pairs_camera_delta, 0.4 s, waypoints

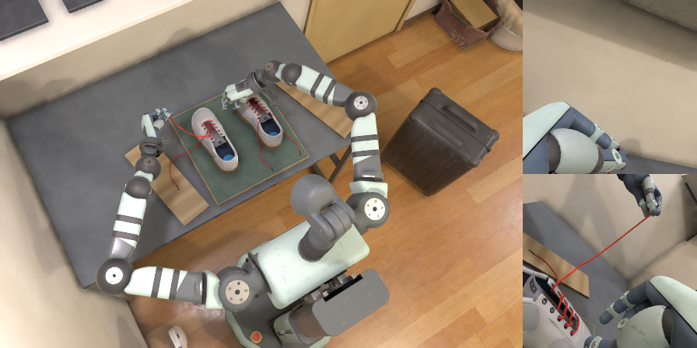R -104 -222 1487, -34 43 83, -90 9 -42, 9, tips 13 24 105, 13 54 105, 5 37 62, -8 34 56. L -275 -183 1315, 57 -56 61, 75 65 -10, 0, tips 10 -36 105, 14 -42 105, 6 -38 54, -8 -36 48. Base. Camera 2260, 6 -35 -94

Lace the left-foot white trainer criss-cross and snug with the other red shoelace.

R: position x=+0 y=+0 z=+0 rotation rx=+0.0 ry=-0.1 rz=+0.0 grip=+1 thumb thumb_x=+0 thumb_y=-1 thumb_z=+0 index index_x=+0 index_y=+0 index_z=+0 middle middle_x=+0 middle_y=+0 middle_z=+0 ring ring_x=+0 ring_y=+0 ring_z=+0 | L: position x=-10 y=+37 z=+82 rotation rx=-1.4 ry=-6.9 rz=+16.2 thumb thumb_x=+3 thumb_y=-10 thumb_z=-3 index index_x=+1 index_y=+9 index_z=-4 middle middle_x=+0 middle_y=+0 middle_z=+0 ring ring_x=+0 ring_y=+0 ring_z=+0 | base forward=+0 left=+0 turn_left=+0.0
